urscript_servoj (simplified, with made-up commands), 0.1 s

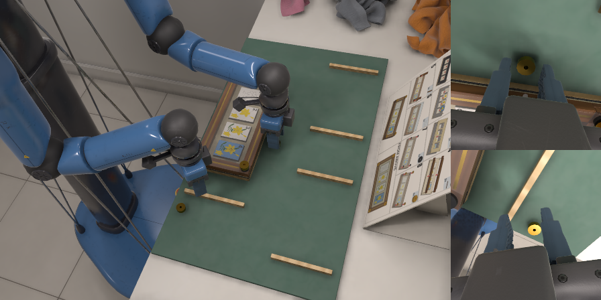R joints -20 -8 118 0 -110 -21, 359 -115 88, 0 0 -100, 66 -75 -1, 36. L joints -16 12 86 0 -98 17, 494 94 43, 0 0 -100, 0 -100 0, 36. Torso joints 741. Base. Camera 724 -620 1074, -27 51 -82, 94 32 -11
right: servoj([-0.3423, -0.1436, 2.0543, 0.0047, -1.9139, -0.3735])
right: rq_move(157)
left: servoj([-0.2851, 0.2098, 1.5020, 0.0012, -1.7106, 0.2885])
left: rq_move(158)
set_torso([0.741])
set_base([0.000, 0.000, 0.0000])

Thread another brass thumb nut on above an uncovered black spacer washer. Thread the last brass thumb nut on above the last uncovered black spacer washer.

right: servoj([-0.3142, -0.1895, 2.0987, 0.0027, -1.9145, -0.8647])
left: servoj([-0.2844, 0.2088, 1.5023, 0.0028, -1.7070, 0.2846])
set_base([0.000, 0.000, -0.0002])
